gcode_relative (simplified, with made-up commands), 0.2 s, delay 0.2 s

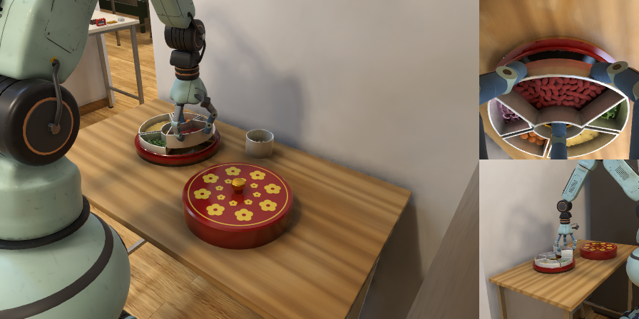R 409 88 93, 1 0 -100, -64 77 0, 74, tips 0 -44 146, 37 22 147, -42 24 147. Base. Camera -227 -514 556, 69 48 -54, 58 -81 3

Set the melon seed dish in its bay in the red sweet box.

G91 G1 X0.0 Y0.0 Z-13.5 A0.0 B0.0 C0.0 S59.2
